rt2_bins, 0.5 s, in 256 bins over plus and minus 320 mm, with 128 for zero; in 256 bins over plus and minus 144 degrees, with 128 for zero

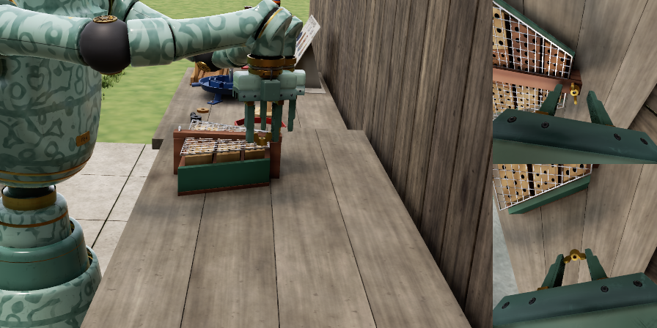R 610 -119 156, 0 0 -100, 84 54 0, 39. L 590 83 122, 1 -2 -100, 97 24 0, 48. Base. Camera 911 -1284 518, -26 91 -33, 96 28 4

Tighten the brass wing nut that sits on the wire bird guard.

0 128 128 128 128 128 128 188 128 128 128 128 129 179 144 128 128 128
